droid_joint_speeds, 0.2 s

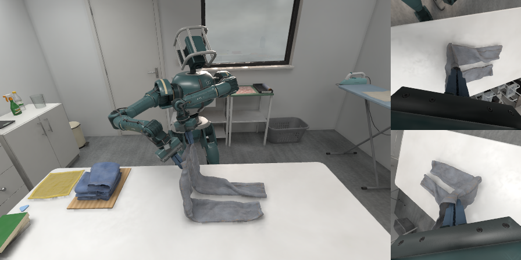R joints 70 63 -64 93 97 -72 -166, 529 -286 267, 27 43 -86, 27 -89 -36, 2. L joints 105 -23 -101 73 98 -90 46, 362 -169 270, 20 18 -96, 72 64 27, 2. Torso joints 419. Base. Camera 1194 -491 803, -82 34 -46, 41 91 -4

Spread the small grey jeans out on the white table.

[-0.02, 0.00, 0.00, 0.01, -0.01, 0.01, 0.00, 0.99, 0.00, 0.00, -0.01, 0.00, 0.00, 0.01, 0.00, 1.00, -0.083, 0.000, 0.000, 0.00]
